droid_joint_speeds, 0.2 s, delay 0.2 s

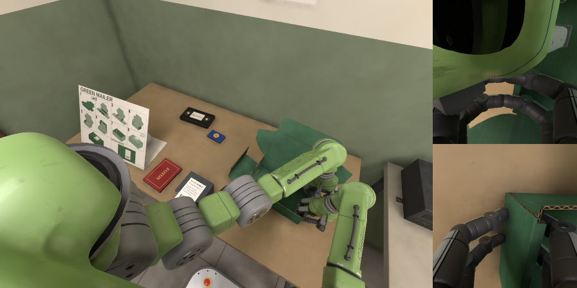R joints -1 -8 50 58 56 -122 -44, 500 -126 28, 0 24 -97, 0 97 24, 4, tips 18 -1 145, 18 20 147, -18 16 146, -18 -7 144. L joints -29 31 32 32 44 -102 -31, 577 -143 83, 5 -27 -96, 4 96 -27, 0, tips 18 5 128, 18 -4 129, -18 -5 130, -18 4 130. Torso joints 718. Base. Camera 92 41 781, 56 32 -77, 51 -86 0

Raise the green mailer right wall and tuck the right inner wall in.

[0.00, 0.00, 0.00, 0.00, 0.00, 0.00, 0.00, 1.00, 0.000, 0.000, 0.000, 0.000, 0.000, 0.000, 0.000, 0.000, 0.000, 0.000, 0.000, 0.000, 0.00, 0.00, 0.00, 0.00, 0.00, 0.00, 0.00, 1.00, 0.000, 0.000, 0.000, 0.000, 0.000, 0.000, 0.000, 0.000, 0.000, 0.000, 0.000, 0.000, 0.000, 0.000, 0.000, 0.00]
